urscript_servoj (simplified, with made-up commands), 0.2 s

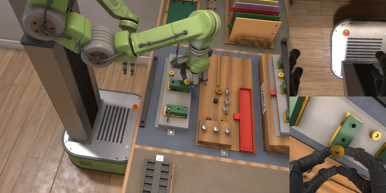R joints -13 -27 57 78 127 139 16, 414 -118 893, 0 1 -100, -56 83 0, 18, tips 18 -17 146, 18 17 146, -18 5 142, -18 -6 142. L joints -22 -43 12 83 164 61 -85, 127 180 602, 0 0 -100, 0 -100 0, 126, tips 18 74 147, 18 -74 147, -18 -74 147, -18 74 147. Torso joints 770. Base. Camera 357 -750 1692, -10 55 -83, 99 17 -1
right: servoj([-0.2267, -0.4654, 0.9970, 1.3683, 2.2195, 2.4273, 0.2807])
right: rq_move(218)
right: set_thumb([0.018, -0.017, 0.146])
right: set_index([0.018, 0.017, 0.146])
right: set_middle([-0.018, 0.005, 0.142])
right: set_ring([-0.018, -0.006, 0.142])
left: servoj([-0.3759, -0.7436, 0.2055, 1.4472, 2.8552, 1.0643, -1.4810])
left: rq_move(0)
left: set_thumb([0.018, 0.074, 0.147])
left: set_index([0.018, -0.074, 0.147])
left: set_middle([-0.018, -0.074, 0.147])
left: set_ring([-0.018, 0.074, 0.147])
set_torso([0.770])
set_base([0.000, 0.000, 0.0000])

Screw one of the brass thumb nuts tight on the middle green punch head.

right: servoj([-0.2067, -0.4188, 0.9086, 1.4361, 2.1798, 2.4750, 0.7037])
right: rq_move(249)
right: set_thumb([0.018, -0.004, 0.142])
right: set_index([0.018, -0.002, 0.139])
right: set_middle([-0.018, -0.001, 0.140])
right: set_ring([-0.018, 0.000, 0.140])
left: servoj([-0.3769, -0.7436, 0.2053, 1.4470, 2.8554, 1.0637, -1.4798])
